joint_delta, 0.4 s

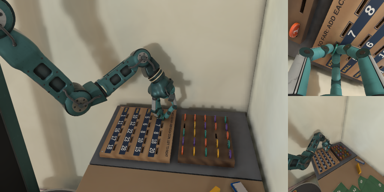R joints -54 24 90 -27 -82 -141, 408 356 34, 3 0 -100, -98 -18 -3, 6, tips 0 -15 152, 8 5 150, -8 5 150. Torso joints 523. Base. Camera 679 -511 628, -32 81 -49, 94 35 -4

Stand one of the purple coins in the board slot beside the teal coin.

R512525524509462468516t500494500i508504502m492504502 B500500500
